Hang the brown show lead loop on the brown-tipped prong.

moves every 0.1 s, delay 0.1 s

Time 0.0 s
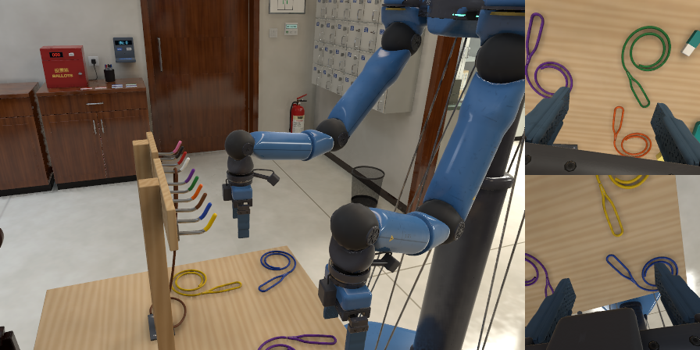C524 R488642484500600500480500598094e553591531 L539642389500600500520500402094e597609437

hold
B501495500
B503483500
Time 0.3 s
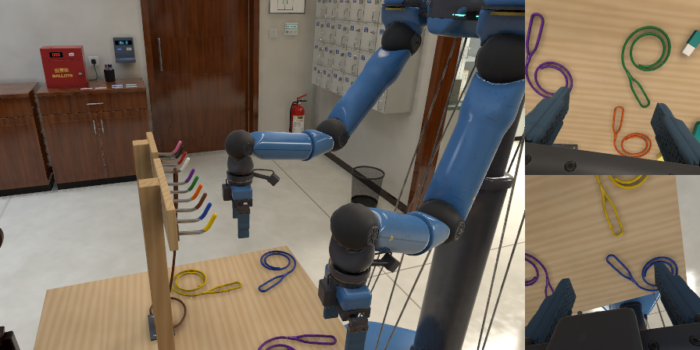C524 R488642484500600500480500598094e553591531 L539643389500600500520500402094e597609437

B505468500
B507456500
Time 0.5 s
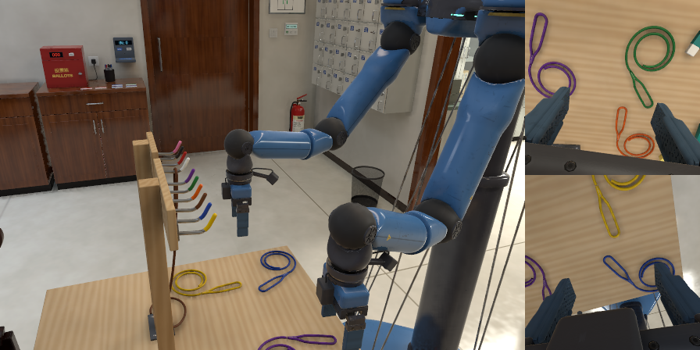C524 R487642487500600501480499598094e551591534 L538643392500600501520501402094e596609440

B508450500
B508452500
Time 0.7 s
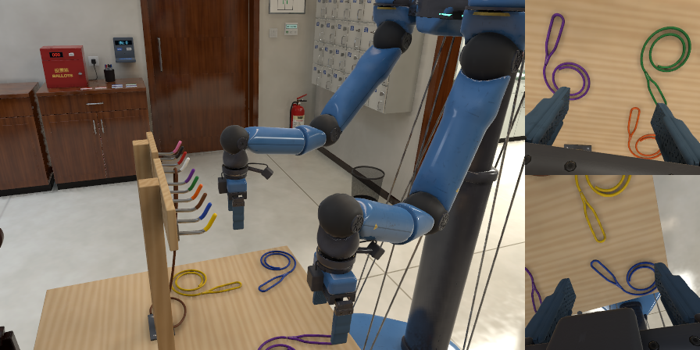C524 R483642498500600501480499598094e548591543 L534643402500600500520500402094e593609449

R500500501 B507461500
B505475500
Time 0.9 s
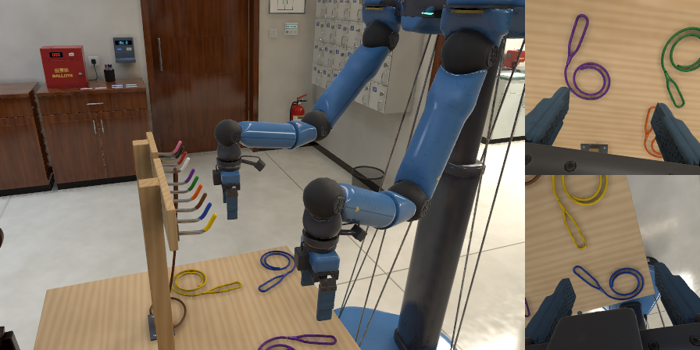C524 R478642511500600499480501598094e544591553 L529642415500600499520499402094e589609460

hold
hold
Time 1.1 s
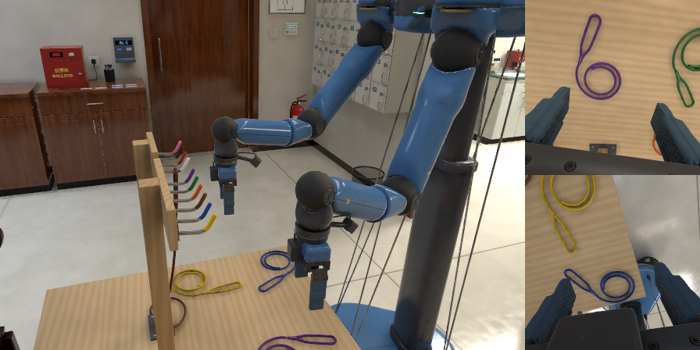C524 R476643515500600499480501598094e541591559 L527642419500600499520499402094e586609466

hold
hold
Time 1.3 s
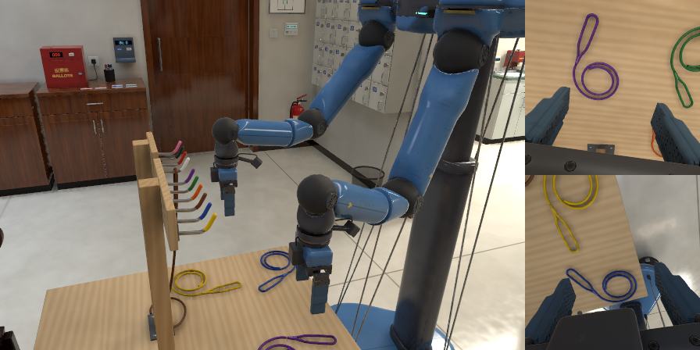C524 R477642512500600500480500598094e542591559 L528643416500600500520500402094e586609466

hold
hold
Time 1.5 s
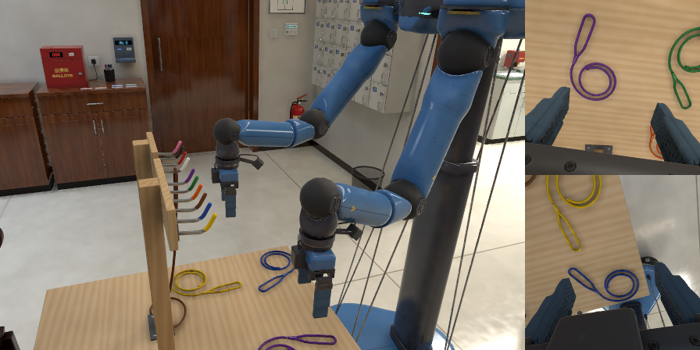C524 R477642511500600500480500598094e542591559 L529643416500600500520500402094e586609465

hold
L501500499
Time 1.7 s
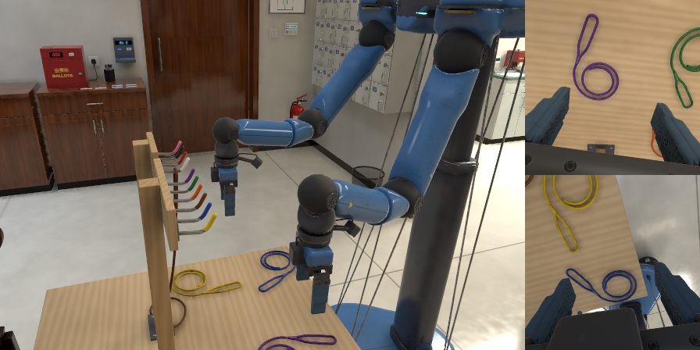C524 R477642513500600500480500598094e542591559 L528642418500600500520500402094e586609466

hold
hold
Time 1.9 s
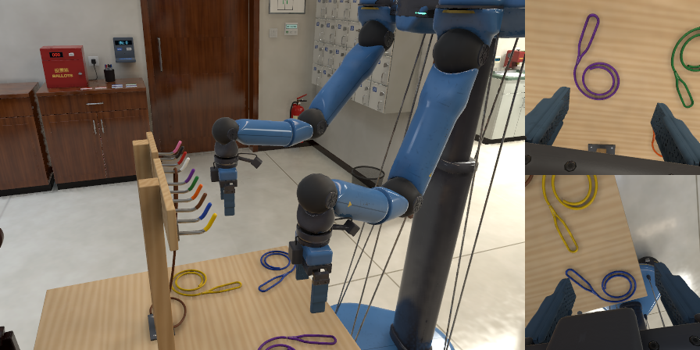C524 R477642513500600500480500598094e541591559 L528642417500600500520500402094e586609466

L496498498494503503500
L491496497488507507496
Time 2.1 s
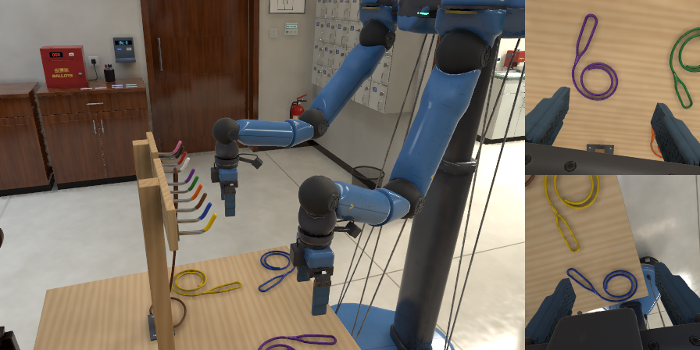C524 R477642512500600500480500598094e542591559 L528643416499600499520499402094e586609466

L488493495483511510500
L486491492478514511494
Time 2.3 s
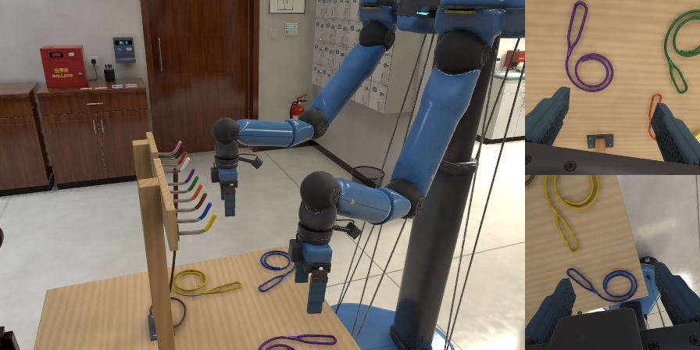C524 R477642512500600500480500598094e542591559 L525642415492599488513489401094e588610468

L485490490476516510500
L485488491476516509497
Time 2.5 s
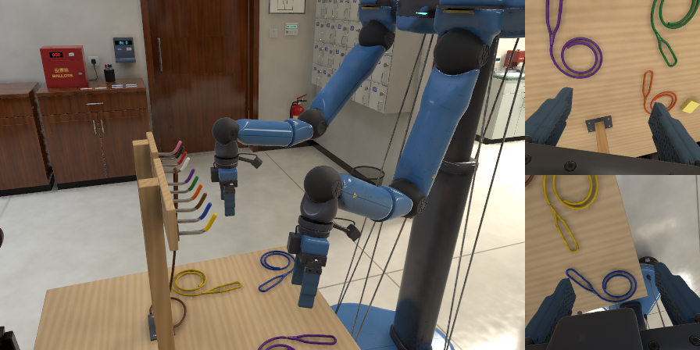C524 R477642513500600500480500598094e542591559 L522639414482594472503473404088e591613473

L485486492475516507500
L485484494474517505497
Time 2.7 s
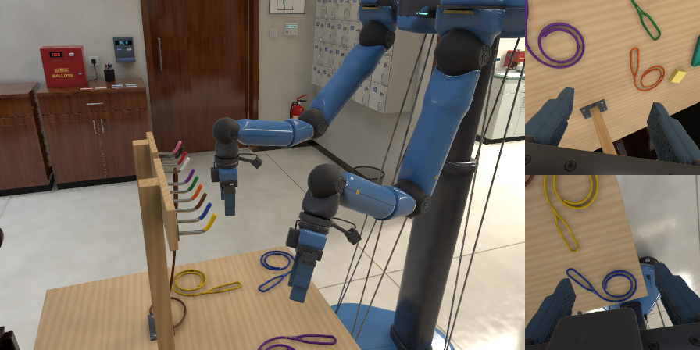C524 R477642513500600500480500598094e542591559 L519637411472587458494455411085e595615477

L485482496474517503500
L485481496474516502500
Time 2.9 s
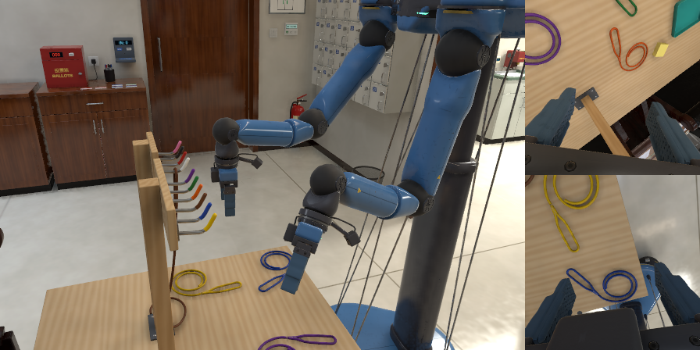C524 R477642513500600500480500598094e542591559 L515633410464576446484438423082e599616480

L485481497474516501500
L486480499474516501495
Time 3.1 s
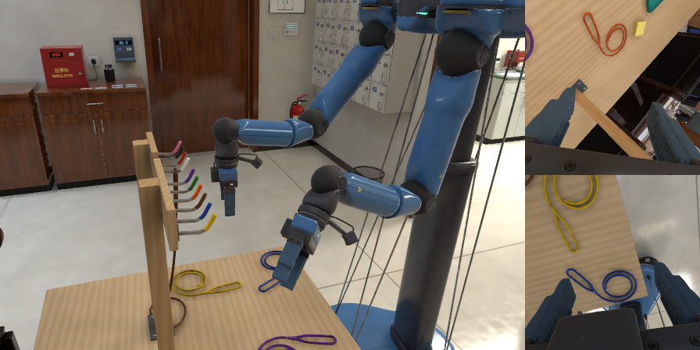C524 R477642513500600500480500598094e542591559 L512629409456564437476424439082e603617483

L486479501474515500500
L486478502473515499500
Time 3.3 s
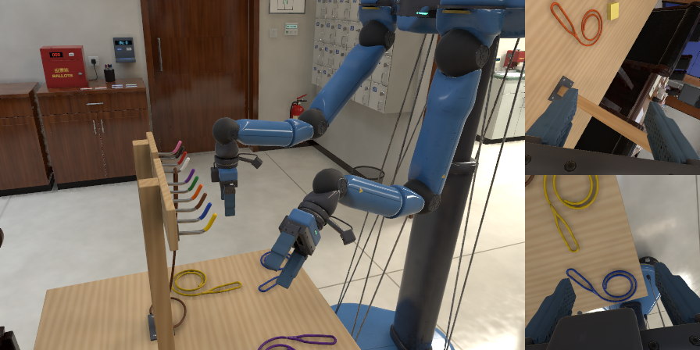C524 R477642513500600500480500598094e542591559 L509624409448551432470414459077e606617486

L486477504473514498500
L487478506473513497495
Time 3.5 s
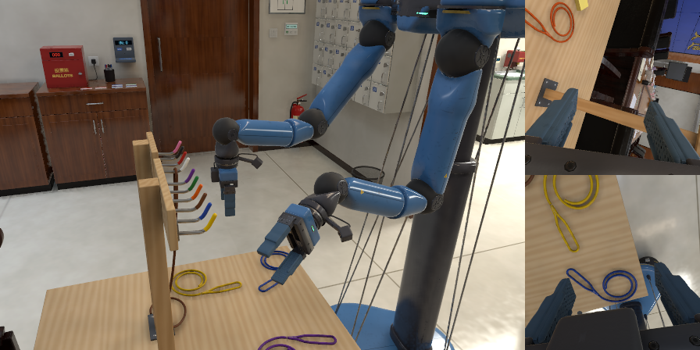C524 R477642513500600500480500598094e542591559 L505619410440537429465408481077e608618487

L486478508472513497500
L487478510472513497497
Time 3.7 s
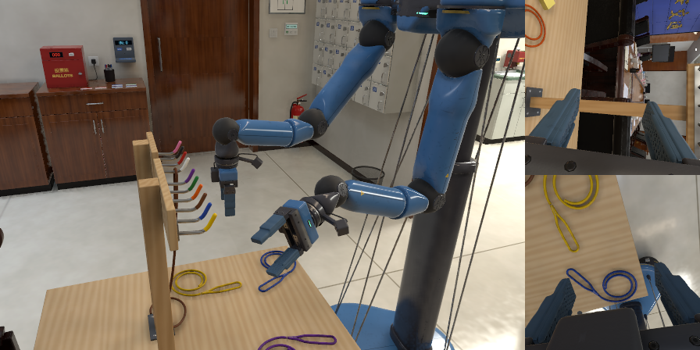C524 R477642513500600500480500598094e542591559 L502614411434524429462408505072e610618488

L487479512472512497500
L487479512472511498500
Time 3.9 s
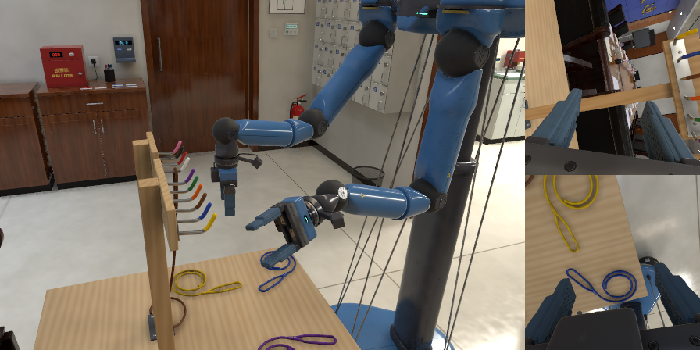C524 R477642513500600500480500598094e542591559 L499609414428510432461412528069e612618489

L487479514472511498500
L488480516471510497495
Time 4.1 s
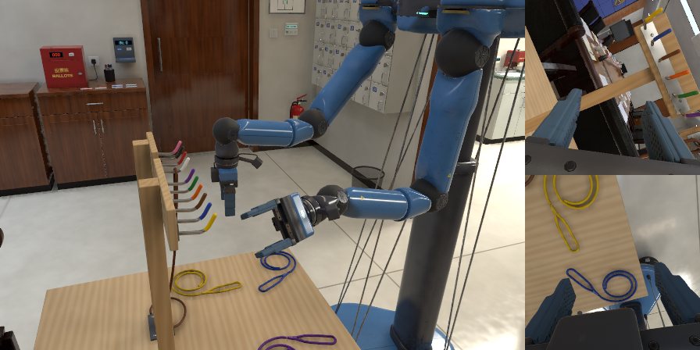C524 R477642513500600500480500598094e542591559 L496605417422497437463422550069e612618489

L489481518471510497500
L489482519472510498500
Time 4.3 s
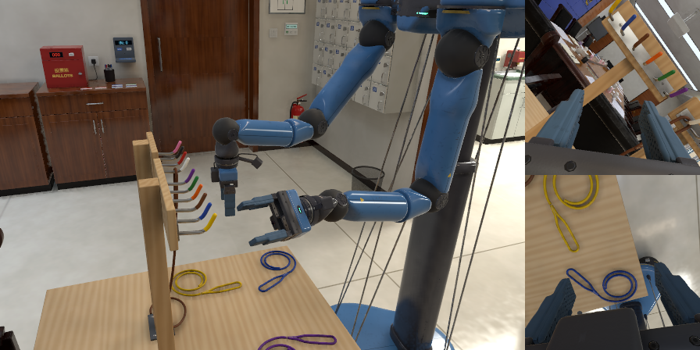C524 R477642513500600500480500598094e542591559 L494601421417486445465436569064e613618489

L490484518474509499500
L491487518475508499495
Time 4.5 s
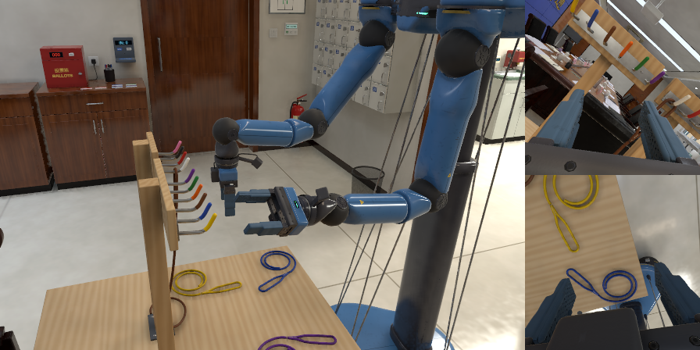C524 R477642513500600500480500598094e542591559 L491597425413477456470453583064e612618489

L492487519475507499500
L493488520475508500500
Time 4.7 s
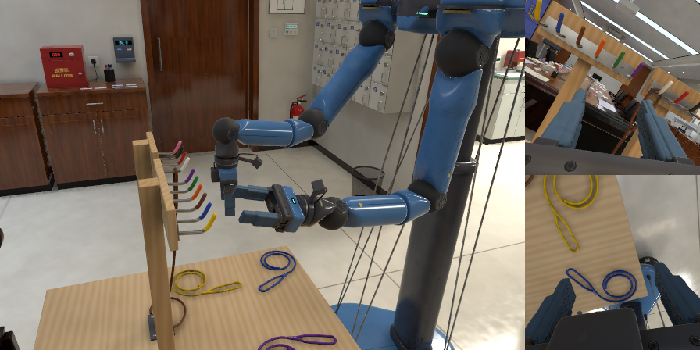C524 R477642513500600500480500598094e542591559 L489594429411470466475470592059e611618488

L494491517478507500500
L496494513484505500500
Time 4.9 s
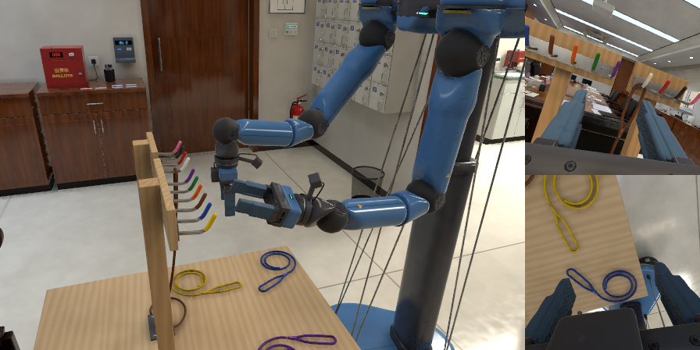C524 R477642513500600500480500598094e542591559 L488592433409465477480488597059e610618487

L498496508491503500500
hold
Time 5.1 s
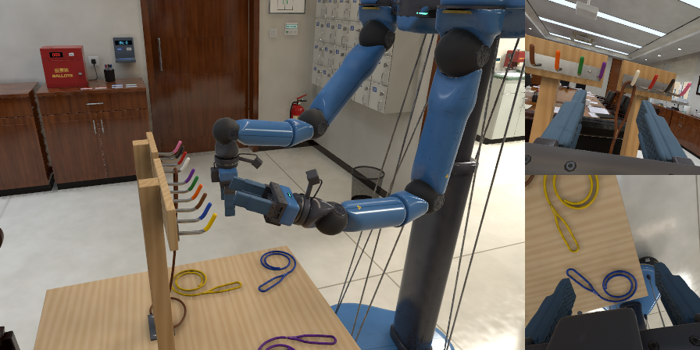C524 R477642513500600500480500598094e542591559 L487591436409463484483498599059e609618487

L500499500
L500499500500500500500
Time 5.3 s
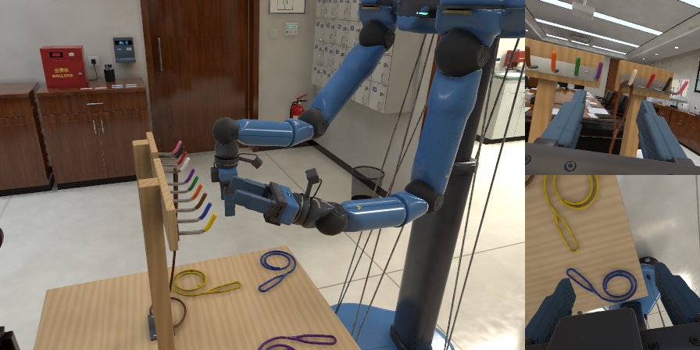C524 R477642513500600500480500598094e542591559 L487590436408463485484500599059e609618486

L500500500500500500496
L494503501
L484508501500500500490
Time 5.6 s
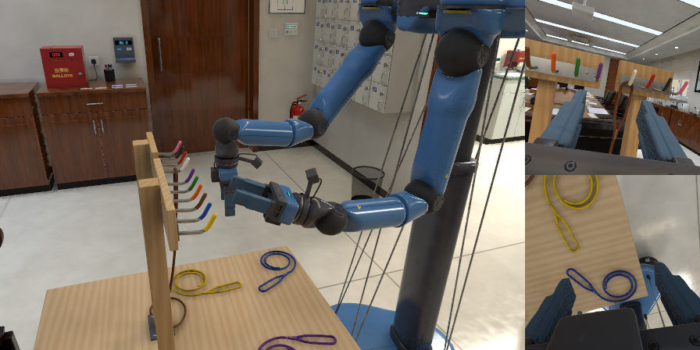C524 R477642513500600500480500598094e542591559 L487590436408463485484500599059e608618486

L474514502
L466519503500500500494
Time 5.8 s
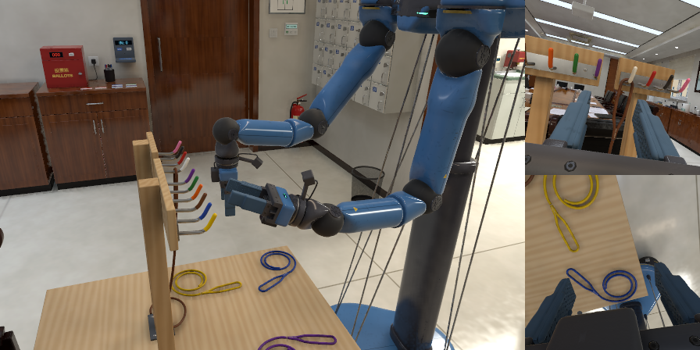C524 R477642513500600500480500598094e542591559 L483592436408463485484500599049e606617485

L462522503
L461521503500500500497
